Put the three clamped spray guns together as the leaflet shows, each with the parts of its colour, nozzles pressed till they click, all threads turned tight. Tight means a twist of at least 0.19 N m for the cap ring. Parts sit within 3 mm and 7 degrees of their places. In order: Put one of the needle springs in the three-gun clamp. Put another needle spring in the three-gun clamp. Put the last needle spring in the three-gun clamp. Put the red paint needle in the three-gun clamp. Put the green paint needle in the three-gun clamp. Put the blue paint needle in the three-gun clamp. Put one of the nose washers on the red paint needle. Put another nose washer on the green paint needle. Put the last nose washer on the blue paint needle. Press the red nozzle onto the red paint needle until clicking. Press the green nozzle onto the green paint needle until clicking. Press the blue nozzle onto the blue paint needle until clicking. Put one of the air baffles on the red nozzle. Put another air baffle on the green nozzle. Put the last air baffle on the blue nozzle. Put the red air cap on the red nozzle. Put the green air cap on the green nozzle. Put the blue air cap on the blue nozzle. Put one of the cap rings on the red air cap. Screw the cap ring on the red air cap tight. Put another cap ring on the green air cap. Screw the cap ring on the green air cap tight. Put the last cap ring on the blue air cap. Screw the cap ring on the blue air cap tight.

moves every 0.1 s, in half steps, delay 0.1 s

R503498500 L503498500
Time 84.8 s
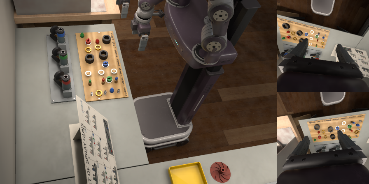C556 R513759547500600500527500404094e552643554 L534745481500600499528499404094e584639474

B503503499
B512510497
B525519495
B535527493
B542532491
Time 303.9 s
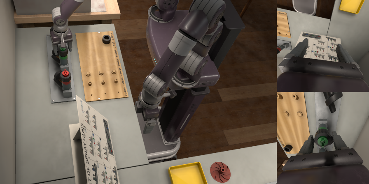C556 R444794499500600500419500441062e491686510 L539745380501600500523499403094e570638419

R501500501500390500500
R503498500500388500500
R503498500500390500500
R501498501500390500500
R501498501500388500500
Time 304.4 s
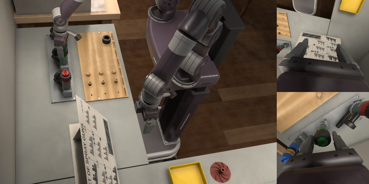C556 R444795499500600500509500400062e491686510 L539745380501600500523499403094e570638419

R501498501500388500500
R501498501500390500500
R501498501500390500500
R503498500501388501500
R503500500500390503500
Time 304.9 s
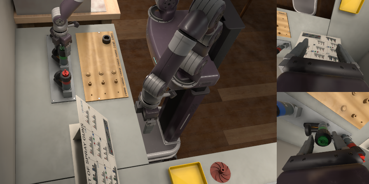C556 R444794499500600500590500457062e491686510 L539745380501600500523499403094e570638419

R503498500500390500500
R501498501500390500500
R501498501500388500500
R503498503500404500483
R501498501500482500500
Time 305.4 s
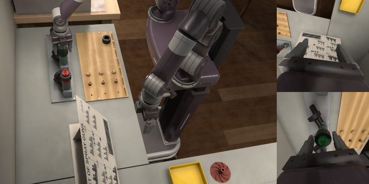C556 R444795499500600500584500554057e491687510 L539745380501600500523499403094e570638419

R500498500499562501500
R500498500499602501500
R501498501500612500495
R501498501500612500500
R501498501500612500500
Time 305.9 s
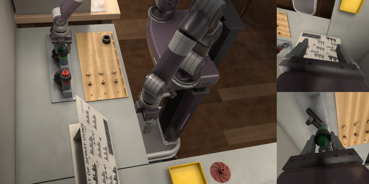C556 R444795499500600500600500493050e491686510 L539745380501600500523499403094e570638419

R501498501500610500500
R501498501500610500500
R501498501500610500500
R501498501500612500500
R501498501500612500500
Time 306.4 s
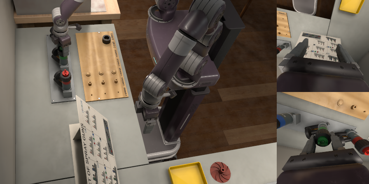C556 R444795499500600500546500411050e491687510 L539745380501600500523499403094e570638419

R501498501500612500500
R501498501500612500500
R501498501500612500500
R501498501500610500500
R501498501499610499500
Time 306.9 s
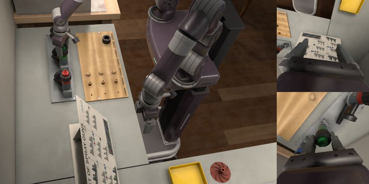C556 R444795499500600500446500416050e491687510 L539745381501600500523499403094e570638419

R501498501499610499500
R501498501500612500500
R500498500500612500500
R500498500500612500500
R500498500500610500500
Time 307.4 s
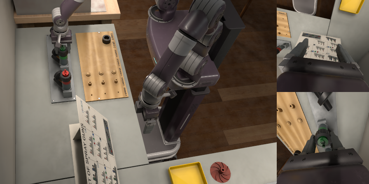C556 R444795499500600500400500503050e491687510 L539745381501600500523499403094e570638419

R500498500500610500500
R500498500500612500500
R500498500500602500500
R500498500499564501500
R500498500499524501500
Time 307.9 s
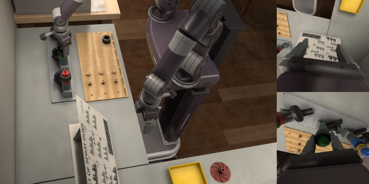C556 R444795499500600500445500584050e491687510 L539745381501600500523499403094e570638419

hold
hold
R500498500500454500512
R500498500500410500500
R500498500499392501500
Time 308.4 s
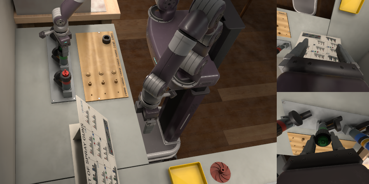C556 R444795499500600501432500573062e491687510 L539745381501600500523499403094e570638419

R501498501500392500500
R503498503500392500500
R504498502500392500500
R503498503500392500500
R501500501500394500500
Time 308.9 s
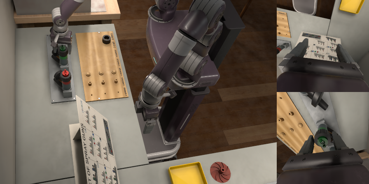C556 R444795499500600500402500482062e491687510 L539745381501600500523499403094e570638419

R501500501500392500500
R503498500500392500500
R503498500500392500500
R501498501500394500500
R501498501500392500500
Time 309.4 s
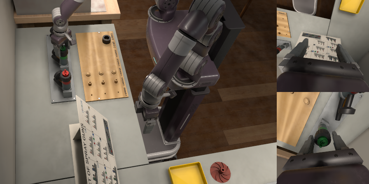C556 R444795499500600500462500407062e491687510 L539745380501600500523499403094e570638419

R501498501500392500500
R501498501500392500500
R501498501500392500500
R501498501501394501500
R503498500500394503500
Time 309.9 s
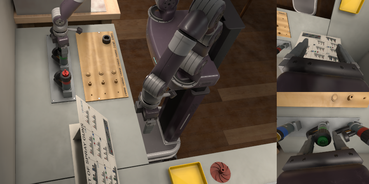C556 R444795499500600500558500418062e491687510 L539745380501600500523499403094e570638419

R503498500500394500500
R501498501500392500500
R501500501500394500500
R501498501500394500500
R501498501500392500500
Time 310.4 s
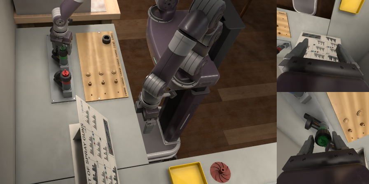C556 R444795499500600500600500504062e491687510 L539745380501600500523499403094e570638419

R501498501500392503500
R504498502500392503500
R504498502500392500500
R501498501500392500500
R501498501500400500500
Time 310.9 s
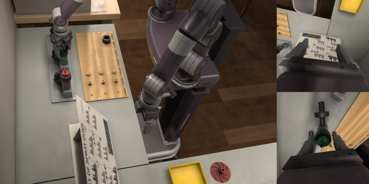C556 R444795499500600500550500587062e491687510 L539745380501600500523499403094e570638419

R501498501500438500500
hold
hold
hold
R501498501500544500484
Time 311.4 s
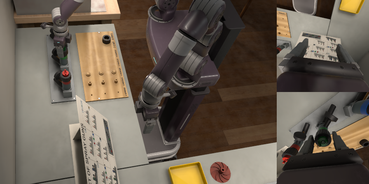C556 R444795499500600500515500599062e491687510 L539745380501600500523499403094e570638419

R501498501500588500500
R501500501500606500500
R503500500500608500500
R501500499500608500500
R501500499500608500495
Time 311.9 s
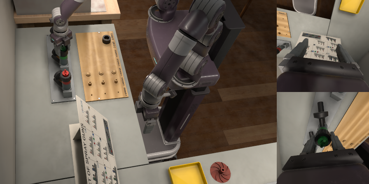C556 R444795499500600500582500557050e491687510 L539745381501600500523499403094e570638419

R501500499500608500500
R500500500500608500500
R500500500500608500500
R500500500500606500500
R500500500500608500500
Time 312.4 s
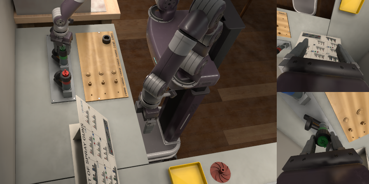C556 R444795499500600500592500462050e491687510 L540745381501600500523499403094e570638419

R500500500500608500500
R500500500499606499500
R500498500497606500500
R500498500499608501500
R500498500499608501500
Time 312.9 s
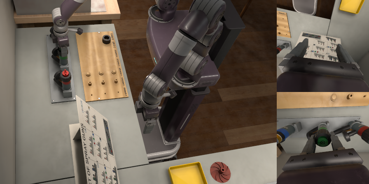C556 R444795499500600501518501402050e491687510 L539745380501600500523499403094e570638419

R500498500499608501500
R500498500499606501500
R500498500499608501500
R499498501499608501500
R499498501499608501500
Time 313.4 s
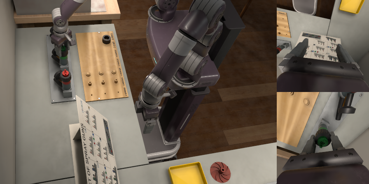C556 R444795499500600501426501432050e491687510 L539745380501600500523499403094e570638419

R499498501499608501500
R501498501499608501500
R501498501499606501500
R501498501499606501500
R501498501499608501500
